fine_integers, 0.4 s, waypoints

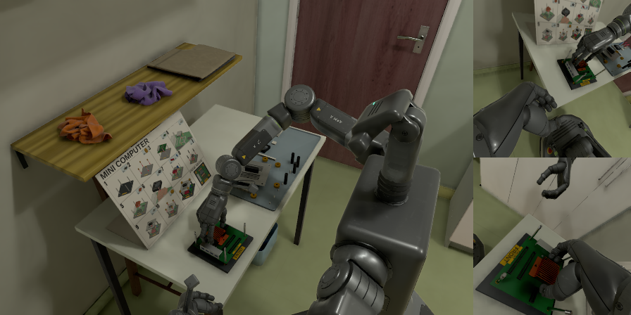R 468 28 56, 0 0 -100, 5 100 0, 56, tips 15 11 124, 24 82 125, 6 82 126, -10 40 65, -21 39 58. L 333 255 95, -42 -66 -62, -90 23 37, 20, tips 15 -29 124, 21 -64 125, 4 -64 125, -12 -65 122, -27 -67 109. Base. Camera 43 653 990, 37 -67 -64, -87 -49 0
46818,2781,5571,-745,-31359,-61,5575,1525,1111,12429,2365,8170,12547,581,8202,12565,-964,4002,6515,-2128,3944,5844,33257,25536,9475,15363,-16566,2689,1961,1529,-2932,12426,2092,-6400,12511,414,-6385,12545,-1239,-6478,12167,-2741,-6687,10906,0,0,0

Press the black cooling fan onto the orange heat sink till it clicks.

46780,2843,15347,-743,-31358,-59,5599,1458,1072,12429,2363,8211,12547,579,8231,12565,-966,4000,6610,-2169,3978,5918,33262,25523,9479,15364,-16571,2696,1862,1525,-2948,12426,2091,-6367,12561,413,-6379,12548,-1243,-6534,12172,-2734,-6672,10904,8,6,-1
